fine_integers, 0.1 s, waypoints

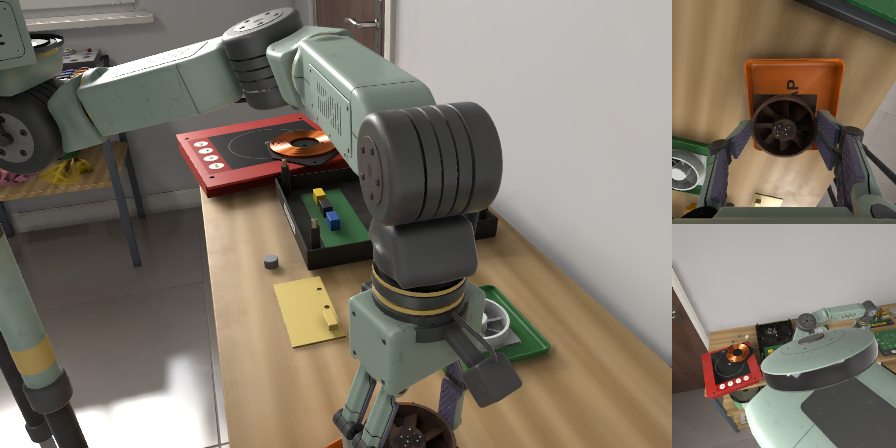R 264 -619 65, 0 1 -100, -98 22 0, 78. Base. Camera 15 -794 441, 61 62 -50, 70 -72 -3
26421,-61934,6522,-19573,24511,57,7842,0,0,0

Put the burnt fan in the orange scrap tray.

25020,-62804,6322,-19534,24581,-26,7370,24,-25,4
